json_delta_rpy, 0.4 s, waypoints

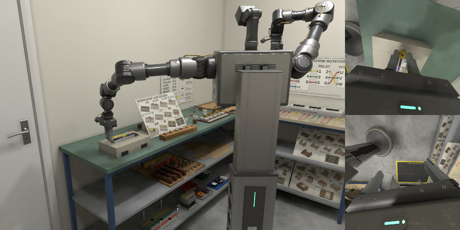R 418 -259 532, 0 0 -100, 90 -44 0, 110. L 175 783 109, 0 0 -100, 65 76 0, 24. Base. Camera -1313 387 635, 97 1 -25, 1 -100 -1

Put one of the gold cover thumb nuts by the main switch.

{"right": {"position": {"x": -0.1, "y": -0.1, "z": 0.0}}, "left": {"position": {"x": -1.6, "y": 2.4, "z": -8.5}, "grip": 0.00}, "base": {"forward": -0.3, "left": 0.0, "turn_left": 0.0}}
